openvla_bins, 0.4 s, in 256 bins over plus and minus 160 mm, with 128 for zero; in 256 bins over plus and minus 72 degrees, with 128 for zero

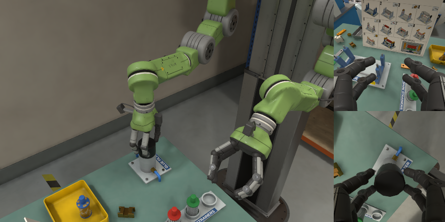R -65 107 1005, 0 78 62, 35 -58 73, 54, tips 19 -35 146, 18 35 147, -18 35 147, -18 -35 146. L 138 169 728, -53 84 -13, -76 -40 51, 53, tips 18 35 146, 18 -34 146, -18 -35 147, -18 35 147. Base. Camera 1679, 0 -79 -62

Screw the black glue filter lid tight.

128 129 128 128 57 72 107 128 128 128 128 128 128 128 128 128 128 128 128 128 128 128 128 128 128 108 128 128 128 128 128 128 128 128 128 128 128 128 128 128 128
